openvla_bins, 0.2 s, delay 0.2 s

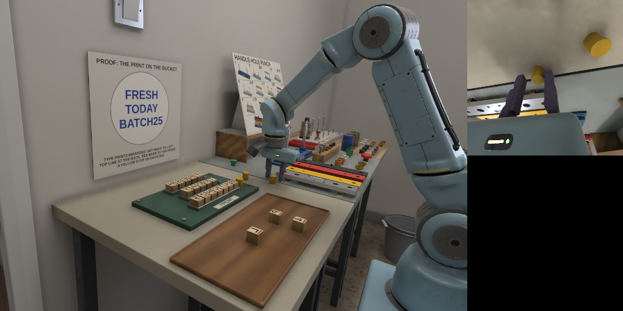R 110 58 865, -7 96 26, -84 -20 51, 31. Camera 291, 8 -96 -25

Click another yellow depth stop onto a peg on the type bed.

128 128 128 128 128 128 65
